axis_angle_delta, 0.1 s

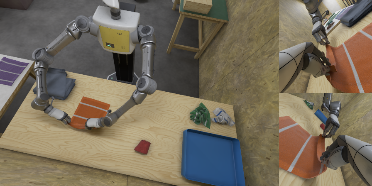R 723 -254 96, 23 24 -94, 19 94 29, 0, tips 19 50 132, 26 55 136, 7 60 135, -12 51 132. L 732 -69 97, 21 -27 -94, -11 95 -29, 0, tips 18 -46 133, 26 -58 135, 5 -57 136, -11 -52 131. Base. Camera 874 257 1150, -43 0 -90, -17 98 8

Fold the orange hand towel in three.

right position: -2.5 0.5 -0.3; rotation: 0.15 0.89 -0.44 4.6; thumb: 0.5 3.7 -2.3; index: -0.7 -2.5 -1.3; middle: -0.1 -1.3 -0.7; ring: 0.0 0.1 0.0
left position: -1.9 0.4 -0.4; rotation: 0.04 0.86 -0.52 4.9; thumb: 0.6 -4.0 -2.5; index: -0.6 2.4 -1.2; middle: 0.1 1.5 -0.8; ring: 0.0 0.0 0.0
base: 0.0 0.0 0.0
